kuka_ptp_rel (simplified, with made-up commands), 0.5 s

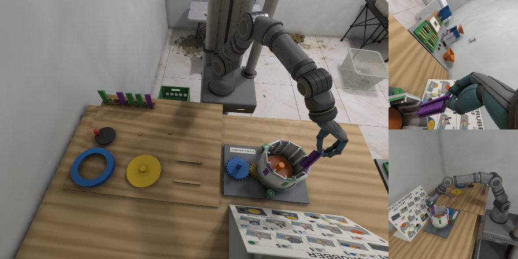R joints -40 18 -17 75 22 41 -51, 547 282 1092, 37 -6 -93, 49 86 13, 1, tips 11 32 104, 21 45 105, 5 46 105. Torso joints 479. Base. Camera 830 -87 1621, -53 -4 -85, -8 100 0

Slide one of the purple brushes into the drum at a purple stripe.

PTP_REL {A1 -0.93, A2 0.40, A3 -1.51, A4 -0.20, A5 1.37, A6 0.43, A7 -0.93}
GRIP(0.3)
SET_thumb({thumb_x 0.5, thumb_y 0.9, thumb_z -0.2})
SET_middle({middle_x 0.4, middle_y -0.6, middle_z -1.5})
